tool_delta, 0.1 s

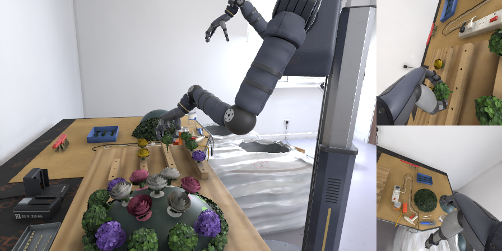R 160 -132 1441, 0 100 0, -93 0 37, 96, tips 15 -12 123, 21 106 124, 4 106 125, -13 107 122, -28 104 102. L -84 305 991, -14 93 -34, 92 0 -40, 40, tips 15 -18 124, 24 -74 125, 6 -74 125, -10 -40 59, -21 -40 54. Base. Camera 471, 0 24 97, 100 -1 0

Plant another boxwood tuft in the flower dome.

R500500500500500500500 L461521504497490503485t501490499i500505499m500505499r500499499l500499499
